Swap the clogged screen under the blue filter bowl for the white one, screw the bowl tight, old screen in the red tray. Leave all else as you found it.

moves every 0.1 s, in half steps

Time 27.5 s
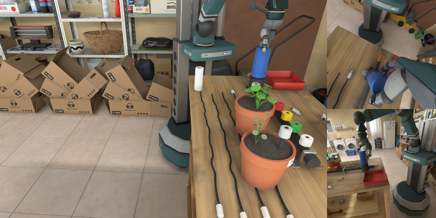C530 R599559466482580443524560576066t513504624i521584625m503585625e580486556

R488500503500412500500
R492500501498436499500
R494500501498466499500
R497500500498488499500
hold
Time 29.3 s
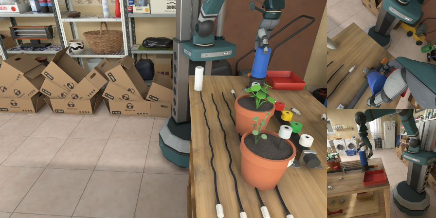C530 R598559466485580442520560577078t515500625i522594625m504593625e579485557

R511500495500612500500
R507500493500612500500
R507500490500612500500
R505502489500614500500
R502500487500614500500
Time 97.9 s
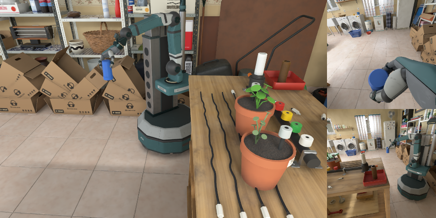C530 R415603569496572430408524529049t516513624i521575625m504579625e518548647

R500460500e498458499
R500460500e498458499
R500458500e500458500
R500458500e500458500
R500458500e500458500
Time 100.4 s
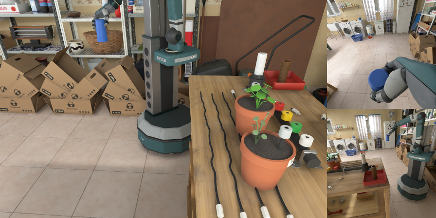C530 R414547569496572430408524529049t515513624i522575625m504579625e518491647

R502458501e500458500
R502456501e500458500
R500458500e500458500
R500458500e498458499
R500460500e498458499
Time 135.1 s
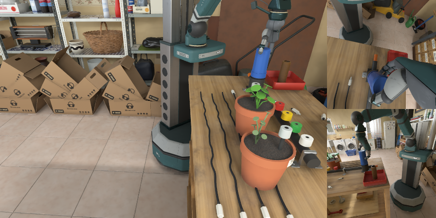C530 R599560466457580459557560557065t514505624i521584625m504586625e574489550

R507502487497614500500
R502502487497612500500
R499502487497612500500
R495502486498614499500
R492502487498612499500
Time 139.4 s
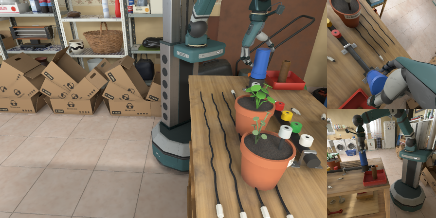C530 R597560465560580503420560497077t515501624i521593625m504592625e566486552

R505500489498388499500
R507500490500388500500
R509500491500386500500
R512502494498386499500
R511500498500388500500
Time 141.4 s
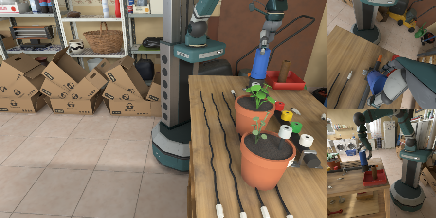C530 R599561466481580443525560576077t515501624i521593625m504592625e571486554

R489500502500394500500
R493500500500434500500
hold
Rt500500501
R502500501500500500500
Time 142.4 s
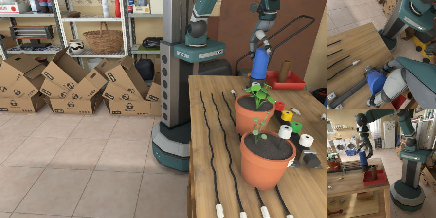C530 R598561466511580441485560578074t515499625i521588625m504588625e569484557

Rt500499500i500495500m500495500
Ri500495500m500495500
Ri500499500m500495500
Ri500499500m500499500
Rt500507501i500496500m500498500
hold
R501500498500504500500
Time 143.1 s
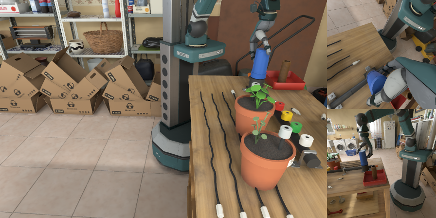C530 R598561466511580441486560578069t515500625i521584625m504584626e569483557

R503500500500524500500i500495500m500497499
R506500499500548500500t500506500i500494500m500496499
R510500497500578500500t501507500
R511500495500600500500t502508501i499493500m500495500
R512500494500612500500t502509501i499492500
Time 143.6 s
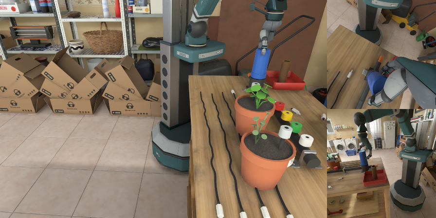C530 R599561466472580447536560572067t514502625i521584626m504584625e572486553

R509500491498614499500t502510500i499490499m500493499
R507500490498614499500t502512500
R504502488498612499500t502512500i499489499m500492499
R501502486498612499500t502513501
R498500486500614500500t502514501i499488499m501491499
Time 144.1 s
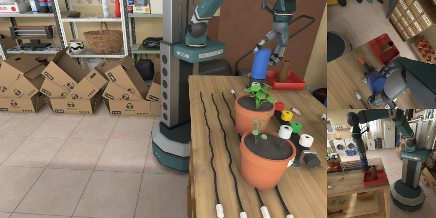C530 R600561465440580491579560512066t515503625i521583625m504584625e575494545

R495502486500614500500t502515501
R491502489500614500500
R487502491500612500500t501516500i499487499
R486502492500612500500
R485502497500614500500
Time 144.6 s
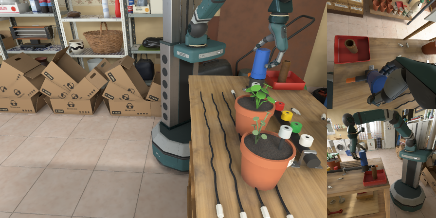C530 R599561464464580547549560436066t515503625i521583625m504584626e573498540

R484502498502614501500
R484502501503614500500
R484502506503614500500
R484502508503614500500
R486502509503612500500
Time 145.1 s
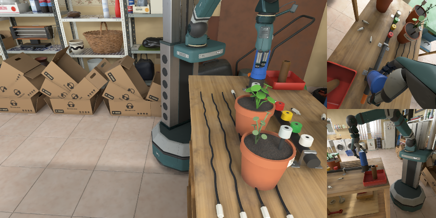C530 R598561464530580551461560430065t516503625i521583625m504584626e568493544

R488502513503612500500
R491502516503614500500
R494502515503614500500
R498502516503612500500
R501502516503612500500
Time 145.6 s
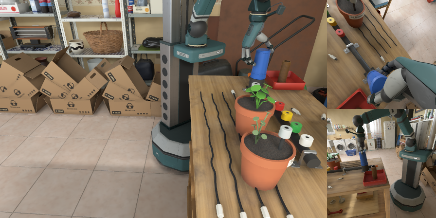C530 R597561465560580499420560500066t516503625i521583625m504584626e565485553

R504502515503614500500t498515500
R507502515502612501500
R508502513500608500500
R509502509500590500500
R508502506500564500500
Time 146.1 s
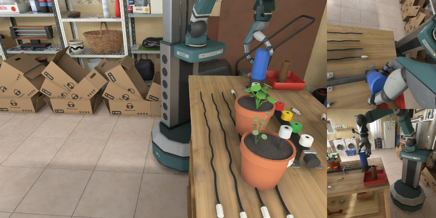C530 R598561466537580454450560563066t515503625i521582626m504584626e567483557

R505502504498534499500
hold
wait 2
Rt500508500i500494499m500496499
Rt500499500i500500501m500500501
Rt500498500i500502500m500502500
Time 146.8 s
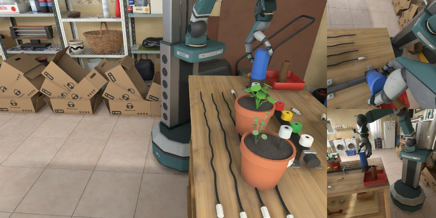C530 R598561466530580448460560570068t515501624i522583626m504584626e568483557

Rt500496500i500504500m500505500
hold
Ri500503500
R500498500500500500500t500501500
Rt500504500i500504500m500504500
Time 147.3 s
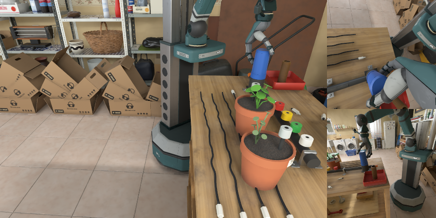C530 R598561466530580448460560569075t515498624i522587626m504588625e568483557

R498500496500474500500i499506500m500505500
R495500494500428500500
R491500491500396500500
R491500489500384500500
R497500488500382500500
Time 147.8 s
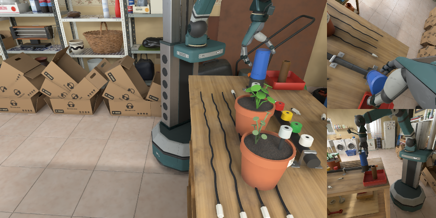C530 R598561465558580485423560520077t515501624i521593626m504593625e566484555

R499500487500384500500
R501498488498384499500
R504498488498384499500
R507500490500382500500
R509502491500384500500
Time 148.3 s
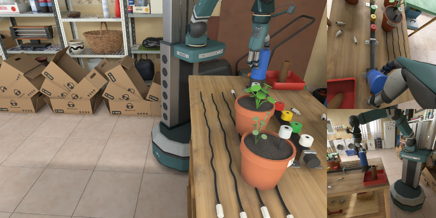C530 R598561465545580541441560447077t515501624i521593626m504593625e567490547

R509500494498410499500
R504500498498456499500
hold
R499500502500500500500
hold
R500498500t500505500i500496500m500495500
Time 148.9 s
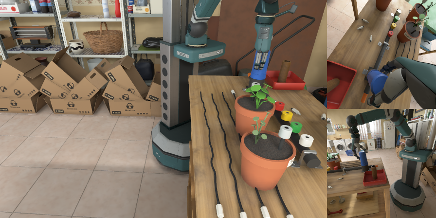C530 R598561465525580555467560427077t515501624i521593626m504593625e568493544

hold
Rt500505500m500495500
Rt500499500i500496500m500495500
Rt500499500m500495500
Ri500501500m500495500
Rt500507500i500498500m500499499
Rt501520499i500491500m500496499
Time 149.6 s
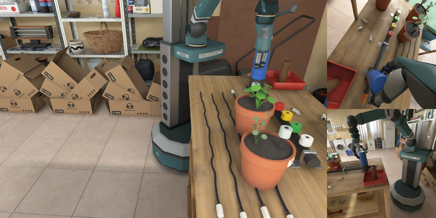C530 R598561464525580555467560427069t515503624i521589626m504586626e568493544

Rt502530497i500483499m500492498
Rt502530497i500482499m500490499
R498502499500510500500t502530495i500480498m500487498
R497502500502528501500m501486498
R494502501503552500500
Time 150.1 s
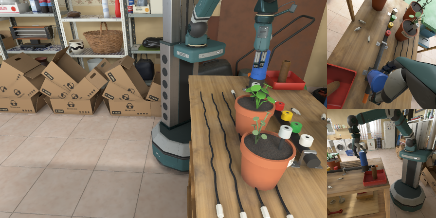C530 R598561465530580551461559430063t515509624i521587625m504587625e567491545

R492502504503574500500t502529496
R493502507503588500500
R494502508503592500500
R496502509504592501500
R496502509504592501500
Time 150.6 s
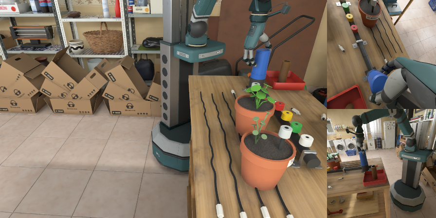C530 R598561465558580515423560479064t515507624i522586625m504586625e566486552

R497502510503586500500
R499502509500578500500
R500502507500566500500t504531496i498482499
R500502507502554501500
R500502507500546500500t508532496i497483499m499487499
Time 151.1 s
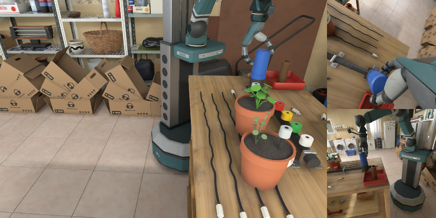C530 R598561465556580478425560528064t511507624i523585625m505586625e566484555

R501500506500542500500
R501500506500530500500t510532496
R499502504500516500500t513532496m499487498
Rt516532496
hold
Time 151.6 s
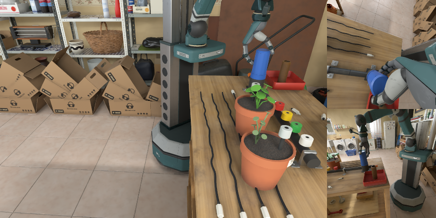C530 R598561466549580466435560546063t508507624i524584626m505586625e567483556

Rt518532495
Rt509516500i497492500m499494500
Rt499500500i499500500m500500501
Rt499498500i500502500m500502500
Rt500497500i500504500m500505500
Rt503492500i499511500m500511500
Rt507488500i498513500m500512500
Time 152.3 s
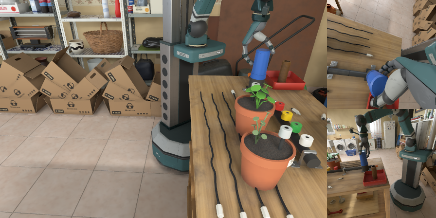C530 R598561466549580465435560547071t507503624i524588626m505589625e567483556

Rt508489500
Rt506496501i498504500m499504500
hold
Rt501503501
R500486500
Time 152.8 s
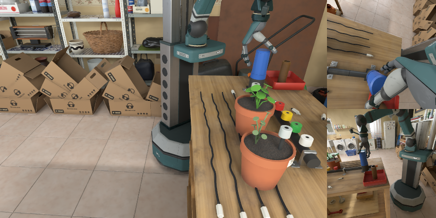C530 R598561466549580465435560547092t515493625i522599626m504599626e566483557

R500462500t500501500
R500434500
R500408500
R497400510
R489408532
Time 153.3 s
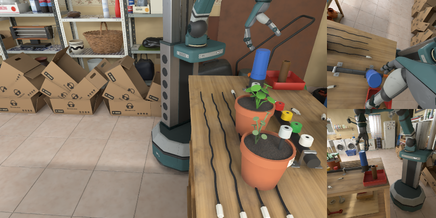C530 R597542467549580465436560547090t515494625i522599626m504599626e566481560

R481432558
R472460583
R471478588
R474484577
R479490556
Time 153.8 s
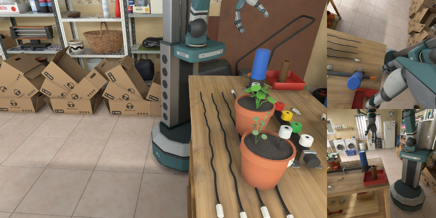C530 R591531485549580464436561547090t515494625i522599626m504599626e559473580

R486494537
R492496521
hold
hold
hold
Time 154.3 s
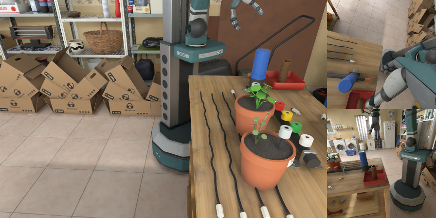C530 R589530492549580465435560547090t515494625i522599626m504599626e557472585

hold
hold
hold
hold
hold
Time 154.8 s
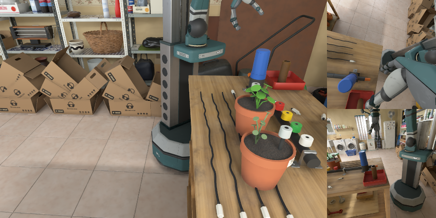C530 R589530492549580465435560547090t515494625i522599626m504599626e557472585

hold
hold
hold
hold
hold
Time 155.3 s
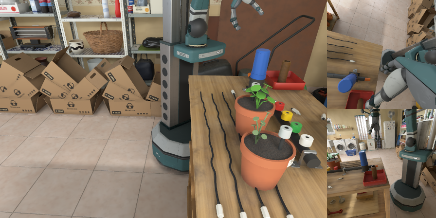C530 R589530492549580465435560547090t515494625i522599626m504599626e557472585

done
